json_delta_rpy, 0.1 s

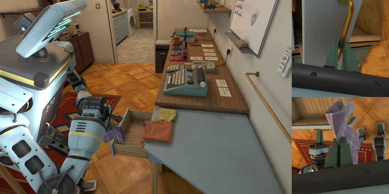R 377 -95 883, 7 37 -93, -17 -91 -38, 3. L 359 144 661, 84 -22 -50, -49 12 -86, 10. Base. Camera 546 -725 1459, 3 84 -55, 100 -5 -4

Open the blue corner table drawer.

{"right": {"grip": 0.00}, "left": {"position": {"x": -15.3, "y": 3.9, "z": 0.0}, "rotation": {"roll": -0.2, "pitch": -0.1, "yaw": 0.2}, "grip": 0.00}}
